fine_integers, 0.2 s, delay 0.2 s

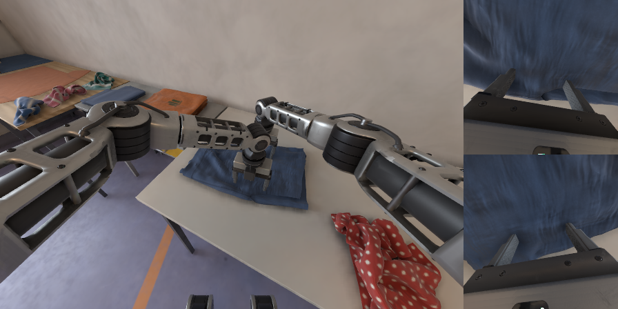R 594 -114 828, 0 0 -100, 32 95 0, 94. L 442 -64 827, 0 0 -100, -31 -95 1, 96. Base. Head 0 46. Camera 121 0 1305, 70 0 -72, 0 -100 0
59448,-11411,82812,-5008,-30979,-23,9433,44216,-6439,82737,30971,-4932,-52,9552,0,0,0,11,8008

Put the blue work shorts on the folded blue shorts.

59447,-11462,81500,-5013,-30993,-20,9433,44235,-6417,81605,30969,-4944,-38,9552,5,-13,-3,8,8011
